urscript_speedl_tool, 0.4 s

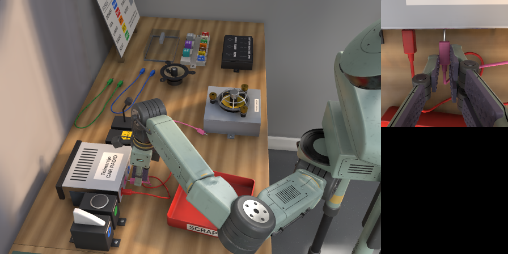R -147 893 794, -18 98 3, 13 0 99, 12. Base. Camera 960, 0 66 75, 100 0 0

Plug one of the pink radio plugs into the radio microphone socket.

speedl(in_tool([0.012, -0.001, 0.003, 0.00, 0.00, 0.00]), a=5)
rq_move(255)
set_base([0.000, 0.000, 0.000])
